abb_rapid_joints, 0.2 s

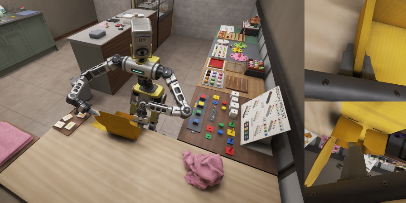R joints 56 50 -58 83 125 -75 67, 468 -149 946, -12 85 -52, -77 -41 -49, 0. L joints 48 47 -67 129 35 -94 78, 410 173 872, 47 7 -88, 14 -99 0, 9. Torso joints 401. Base. Camera 943 540 1780, -65 -32 -69, -45 89 0
T_ROB_R: MoveAbsJ [56.3,49.6,-57.6,83.0,125.1,-75.3,67.2], vmax, fine, tool0;
T_ROB_R: g_MoveTo 0.0;
T_ROB_L: MoveAbsJ [48.5,47.2,-66.9,129.0,35.3,-94.5,78.2], vmax, fine, tool0;
T_ROB_L: g_MoveTo 8.6;
Set_torso [401.0];
Set_base [0.0,0.0,0.0];

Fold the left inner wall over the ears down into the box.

T_ROB_R: MoveAbsJ [58.3,51.5,-56.3,83.2,117.1,-75.6,45.4], vmax, fine, tool0;
T_ROB_L: MoveAbsJ [48.3,47.4,-67.1,128.8,34.9,-94.2,78.1], vmax, fine, tool0;
T_ROB_L: g_MoveTo 0.1;
Set_base [-0.1,0.1,0.0];
